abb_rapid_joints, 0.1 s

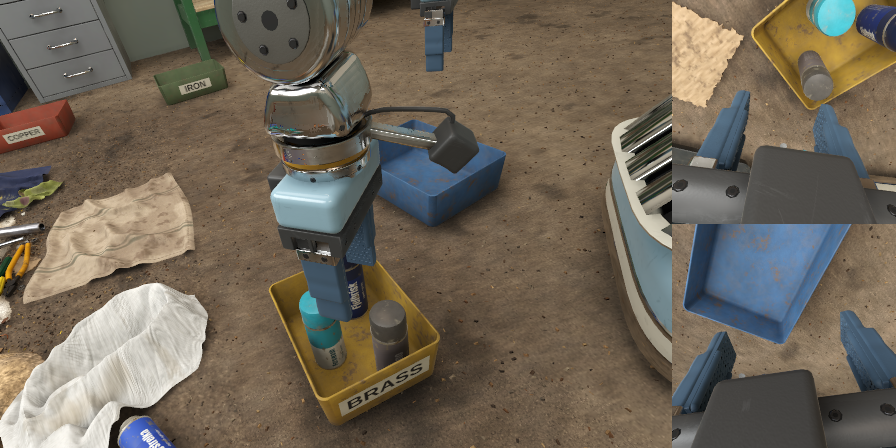R joints -13 53 -24 99 -3 30 0, 539 -220 260, 0 0 -100, 0 -100 0, 94. L joints 5 53 -15 96 -15 28 -2, 538 306 225, 1 0 -100, -3 -100 0, 58. Torso joints 116. Camera 423 534 484, 36 -71 -61, -93 -34 -15
T_ROB_R: MoveAbsJ [-12.7,52.8,-23.9,99.3,-2.6,29.5,0.0], vmax, fine, tool0;
T_ROB_R: g_MoveTo 94.0;
T_ROB_L: MoveAbsJ [4.7,52.9,-15.3,95.8,-15.3,27.6,-1.9], vmax, fine, tool0;
T_ROB_L: g_MoveTo 58.0;
Set_torso [116.2];

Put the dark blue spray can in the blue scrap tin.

T_ROB_R: MoveAbsJ [-6.6,51.0,-23.4,98.2,-3.8,30.2,-5.0], vmax, fine, tool0;
T_ROB_L: MoveAbsJ [3.9,54.5,-13.8,96.2,-17.4,23.4,-4.4], vmax, fine, tool0;
